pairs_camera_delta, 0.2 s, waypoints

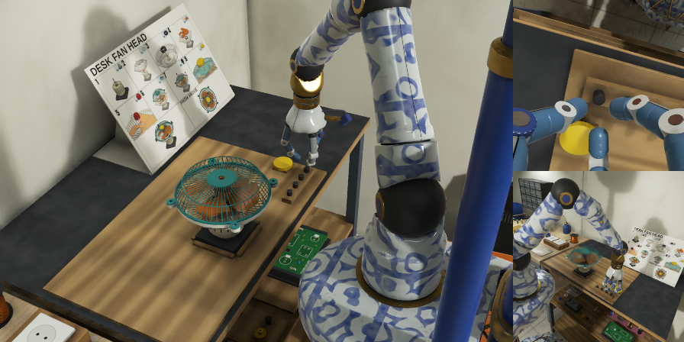R 117 -34 1499, 3 79 61, -67 46 -57, 22, tips 0 -19 147, 17 10 146, -16 10 146. Base. Camera 960, -4 -79 -61

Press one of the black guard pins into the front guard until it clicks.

position x=+2 y=+6 z=+4 rotation rx=+0.1 ry=+0.0 rz=+0.0 grip=+1 thumb thumb_x=+0 thumb_y=+0 thumb_z=+0 index index_x=+0 index_y=+0 index_z=+0 middle middle_x=+0 middle_y=+0 middle_z=+0
